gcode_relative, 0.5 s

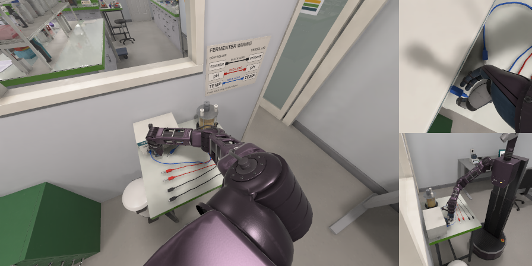R 568 -168 56, 55 52 -65, -32 -59 -75, 23, tips 12 21 104, 21 57 105, 4 58 105, -8 35 48, -18 35 44. Base. Head -48 51. Camera 103 -59 702, 42 -47 -77, -74 -67 0

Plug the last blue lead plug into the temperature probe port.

G91 G1 X-18.0 Y6.4 Z1.4 A0.0 B0.0 C0.0 S25.0
M100 (thumb) 0.0 1.2 0.1
M100 (index) -1.1 -1.3 0.4
M100 (middle) 0.8 -2.9 0.0
M100 (ring) 0.1 -0.9 4.3
M100 (little) 0.8 -1.5 3.4
